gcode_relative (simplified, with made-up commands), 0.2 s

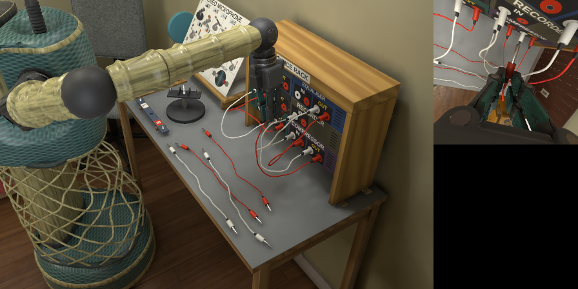R 819 -193 1090, 17 -18 -97, 67 -70 25, 14. Camera 835 -1209 1827, -13 75 -65, 99 15 -3

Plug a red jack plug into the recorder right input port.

G91 G1 X18.4 Y8.6 Z-35.8 A-0.2 B-0.6 C-2.3 S0.4
